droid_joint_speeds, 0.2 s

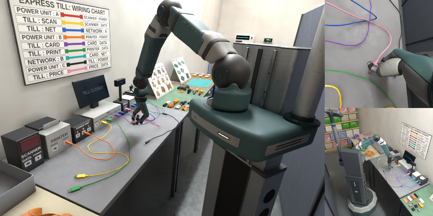R joints 76 53 102 26 110, 204 -482 871, 60 -6 -80, -79 9 -60, 0, tips 49 52 114, 21 52 122, 5 37 70. Torso joints 752. Base. Camera 529 449 1343, -44 -83 -36, -89 45 5

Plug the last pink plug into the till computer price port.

[-0.07, 0.16, -0.44, 0.23, 0.79, 1.00, 0.000, 0.000, 0.000, 0.000, 0.000, 0.000, 0.000, 0.000, 0.000, 0.000, 0.000, 0.000, 0.00]
